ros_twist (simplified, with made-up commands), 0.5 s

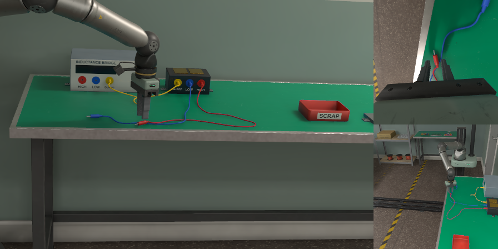R 653 -67 39, -2 -1 -100, -35 94 0, 26. Base. Camera 511 -1925 666, 14 93 -33, 99 -13 7

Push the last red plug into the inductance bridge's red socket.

twist: {linear: {x: -0.001, y: -0.001, z: -0.040}, angular: {x: 0.00, y: 0.00, z: 0.00}}
gripper: {position: 0.021}
cmd_vel: {linear: {x: 0.000, y: 0.000}, angular: {z: 0.000}}
